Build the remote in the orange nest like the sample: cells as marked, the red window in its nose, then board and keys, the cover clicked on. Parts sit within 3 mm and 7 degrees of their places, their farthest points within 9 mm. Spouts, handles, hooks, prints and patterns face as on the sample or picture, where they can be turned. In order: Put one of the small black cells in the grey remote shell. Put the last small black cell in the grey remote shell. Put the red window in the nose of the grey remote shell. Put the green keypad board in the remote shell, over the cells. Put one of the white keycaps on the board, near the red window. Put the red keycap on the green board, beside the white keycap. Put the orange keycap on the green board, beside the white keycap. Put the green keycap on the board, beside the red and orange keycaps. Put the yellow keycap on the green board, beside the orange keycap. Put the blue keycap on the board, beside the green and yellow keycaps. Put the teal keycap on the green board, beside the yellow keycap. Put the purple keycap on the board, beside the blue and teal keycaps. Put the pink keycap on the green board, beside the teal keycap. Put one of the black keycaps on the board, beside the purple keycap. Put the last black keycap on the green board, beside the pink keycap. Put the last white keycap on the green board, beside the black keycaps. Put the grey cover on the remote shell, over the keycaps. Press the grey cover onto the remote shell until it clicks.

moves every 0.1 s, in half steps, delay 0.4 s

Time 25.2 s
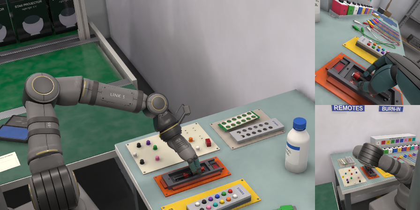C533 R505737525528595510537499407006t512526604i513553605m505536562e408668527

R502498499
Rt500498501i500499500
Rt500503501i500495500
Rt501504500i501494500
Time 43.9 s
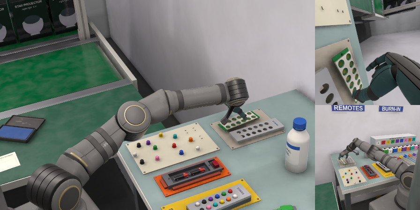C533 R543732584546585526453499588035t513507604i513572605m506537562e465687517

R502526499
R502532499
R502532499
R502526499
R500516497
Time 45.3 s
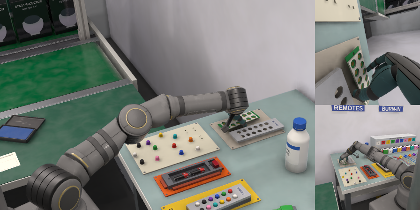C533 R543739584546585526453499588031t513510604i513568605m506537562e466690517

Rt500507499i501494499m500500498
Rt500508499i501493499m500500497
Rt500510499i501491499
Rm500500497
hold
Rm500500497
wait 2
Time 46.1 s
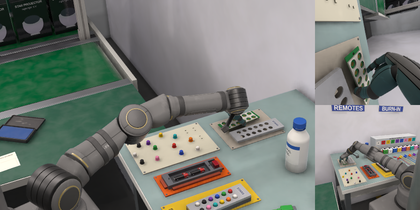C533 R543739584546585526453499588025t513513604i513564606m506537558e466690517

R500484497m500500498
R499468496
R491444485
R478430469m500500498
R457442438500502500500e425416528
R436462411500504500500e404406529
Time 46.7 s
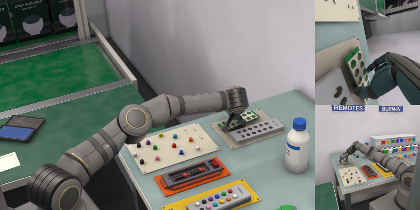C533 R543737584546585526453499588025t513513604i513565606m506537555e466689517

R421482389500506500500
R414492377500506500500
R409498373498506501500
R409502373498506501500
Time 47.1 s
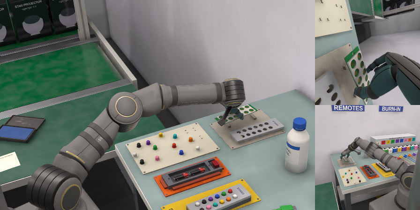C533 R538728576547585526453499588025t513513604i513565606m506537553e456678521

R409502373500506503500
R410502375500506503500
R412502373
R412504376498504501500
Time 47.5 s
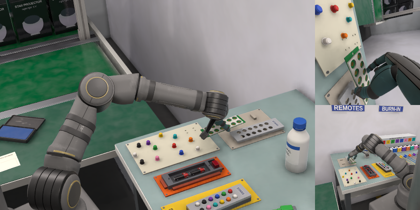C533 R523727555549584524457499590025t513513604i513565606m506537553e441664520

R417510380498506501500
R424518392t501509499m500501499
R444526422
R468532452
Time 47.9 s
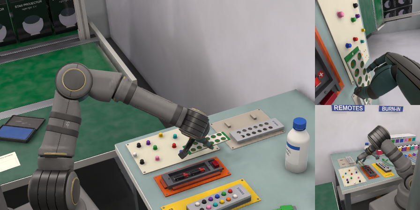C533 R511727538549584523459499591025t513513604i513564606m506537553e431653514

R487526477
hold
R500508497498500501500
hold
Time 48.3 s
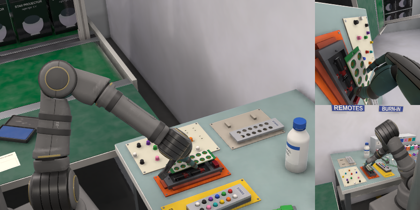C533 R500731524549584522461499592026t513513604i513564606m506538552e427648508

hold
hold
R503504500501502502500
R503510500501504504500
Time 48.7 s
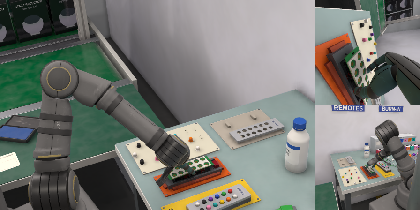C533 R500733523549585521461499592026t513513604i513564606m506538552e428648508

R503516500
R503516500500504503500
R503512500500502500500
Rt501506499i500493499
Rt500502500i500498500
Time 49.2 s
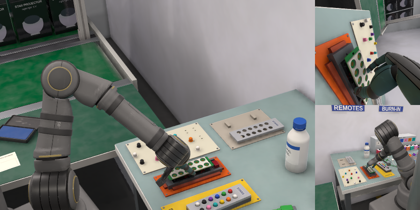C533 R500734523548585521462498593026t513513604i513564606m506538552e429649509

Rt500499500i500501500
Rt500499500
Rt500498500i500502500
Rt500498500i500502500
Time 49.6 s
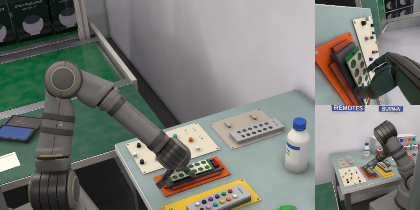C533 R500736523548585520463498593026t513513604i513564606m506538552e430649510

Rt500497500i500504500
Rt500498500m500499502
Rm500498506
Rm500499507
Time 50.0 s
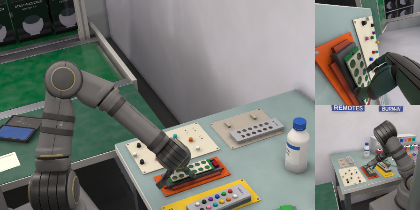C533 R500736523548585520463498593029t513511604i513567606m506538552e430649510

Rm500499506
Rm500500504
Rm500500503
hold
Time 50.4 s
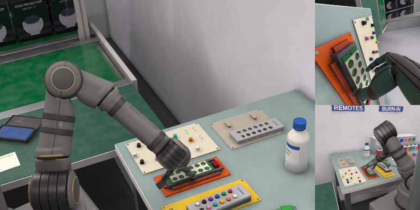C533 R500736523548585520463498593032t513509604i513570606m506536556e430649510

hold
R500488500
R502476503500502503500
R508464519497508510500
R517462538495516519500t500503500i500498500
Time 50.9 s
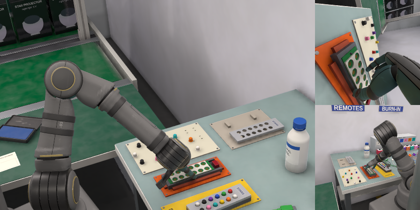C533 R500736523548585520463498593032t513509604i513570606m506536562e430649510

R524470557491522527500t500509500i500492500e488516524
R529482566490526533500t500512500i500489500e501526537
R531490572490528536500t500511500i500488500
R532496574492530539500t500509500i500494500
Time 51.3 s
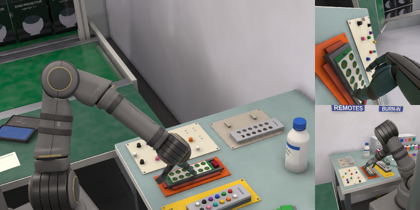C533 R501731525545588518467498594032t513509604i513570606m506536562e427649509

R530498575494532538500t500503500i500494500
R532500574497532538500t500503500
R531502572497530538500t500505499i501492498
R530504568499530538500t500501500i500499500
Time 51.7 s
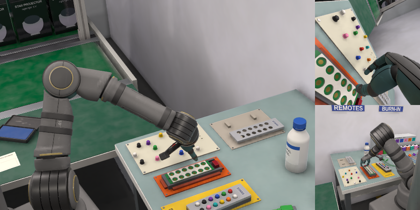C533 R505729536529595507481498598013t513521605i513558606m506536562e428653515

R525512554500524530500t500501500
R517520538502518522500
R509518521
hold
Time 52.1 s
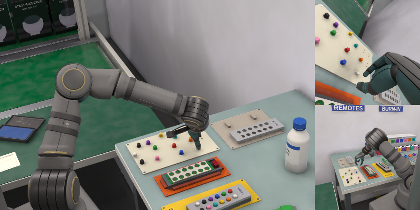C533 R510730549507600501500499600007t513525604i513552605m506536562e434659520

hold
hold
hold
R496504498
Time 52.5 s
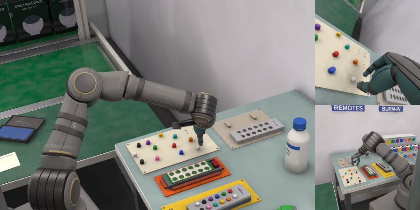C533 R511732552500600502506498600008t513525604i513554606m506536562e438663522

R492512499
R489522499
R487530500
R492530499
R494526499
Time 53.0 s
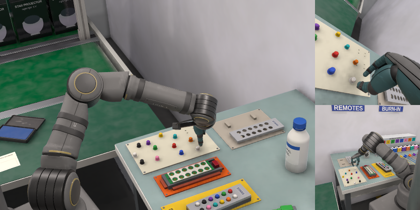C533 R510733552500600502506498600008t513525604i513554606m506536562e438663522

R499516498
hold
hold
Rt499503500i500496500
